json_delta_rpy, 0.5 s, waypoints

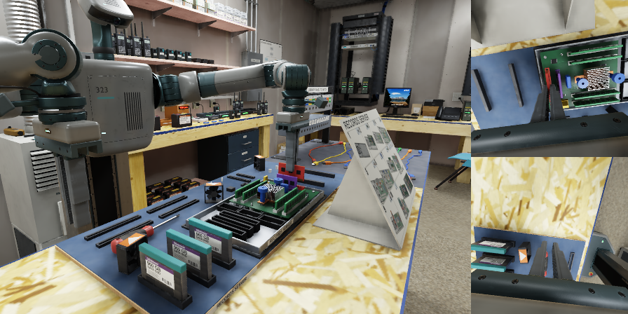R 508 -305 108, 0 0 -100, -100 -5 0, 13. L 614 258 92, 0 0 -100, 5 -100 0, 4. Camera 993 -475 325, -61 75 -24, 78 63 0

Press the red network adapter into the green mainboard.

{"right": {"position": {"x": 0.3, "y": 0.2, "z": -0.1}, "rotation": {"roll": 0.1, "pitch": 0.0, "yaw": 0.0}}, "left": {"position": {"x": -0.7, "y": 0.4, "z": -37.9}, "grip": 0.00}}
